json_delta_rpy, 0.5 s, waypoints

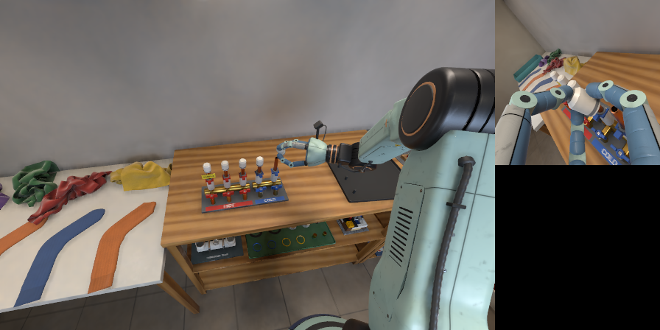R 536 -18 1119, 53 82 -20, 30 -41 -86, 21, tips 0 -15 145, 18 10 146, -18 10 146. Base. Head -11 45. Camera 50 195 1561, 69 -13 -71, -18 -98 0

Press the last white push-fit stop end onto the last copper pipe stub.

{"arm": {"position": {"x": 28.5, "y": -4.1, "z": -16.8}, "rotation": {"roll": 20.6, "pitch": 14.2, "yaw": -11.0}, "grip": 0.04, "thumb": {"thumb_x": 0.0, "thumb_y": 4.1, "thumb_z": -1.4}, "index": {"index_x": -24.0, "index_y": -6.0, "index_z": -12.0}, "middle": {"middle_x": 23.4, "middle_y": -5.4, "middle_z": -11.8}}, "base": {"forward": -0.1, "left": -0.1, "turn_left": 0.0}, "head": {"pan": 0.1, "tilt": 0.0}}
